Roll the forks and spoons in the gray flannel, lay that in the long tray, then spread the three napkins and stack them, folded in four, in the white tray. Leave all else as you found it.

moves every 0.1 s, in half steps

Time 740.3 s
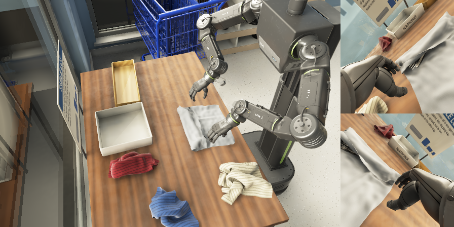C546 R531754518499600499405499470046t513510605i518569605m503568605r489569602l477571592e546695600 L548753453499600500598501520045t512490604i518432605m503431605r490431602l477429592e610678400

R522504497t500505499i500497500e489494488 L515506511t501494500m500501500
R541510490t500502500i500498500l500499500e464464463 L529512520t500499500m500502500l500501500
R555514486l500499500e439428429 L539516528
R566518486e425398389 L548522535t500502500
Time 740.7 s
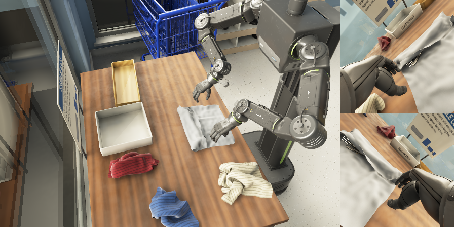C546 R537755516499600499405498470041t513513605i518567605m503566605r489567602l477569592e541691595 L552754455499600500598501520041t513487604i518434605m503433605r490433602l477431592e611680400

R570520487t500499500e430386355 L553524538
R569522489e449392336 L555526539
R566522490e475414334 L553524536
R557522493e494440357 L544526531
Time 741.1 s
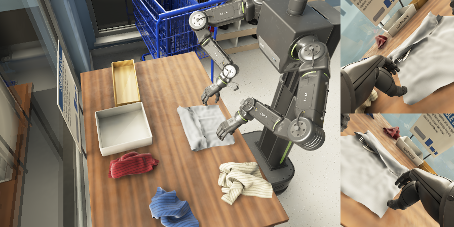C546 R548759514499600498405498470042t512512605i518567605m503566605r489567602l477568592e532674571 L560758461499600500598501520042t513488604i518434605m503434605r490433602l477431592e611685402

R544524495e507470391 L536528526e493524515
R528528497 L523530518e492520512
R515530499 L511530510
R506532500e507530498 L504532506
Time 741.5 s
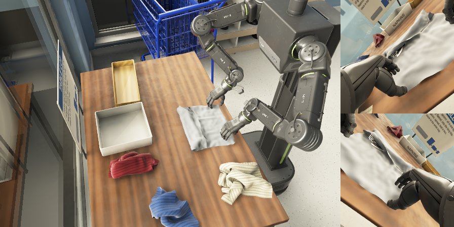C546 R554763513499600499405498470042t512512605i518567605m503566605r489567602l477568592e533672557 L565763465499600500598501520042t513488604i518434605m503434605r490433602l477431592e610689404

R504530501e506538513 L501530503
R501524503e505532518 L501524503
R501516503e503524516 L501516503
R501508503 L501508503
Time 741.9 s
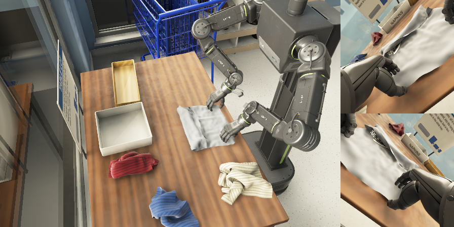C546 R554768513499600499405499470042t512512605i518567605m503566605r489567602l477568592e533677559 L565768465499600500598501520042t513488604i518434605m503434605r490433602l477431592e610691405

hold
hold
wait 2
R499502502t500505500i500495500m500495500r500495500l500497500 L500500500t500495500i500505500m500504500r500505500l500504500
R497502501e501508509 L496500499
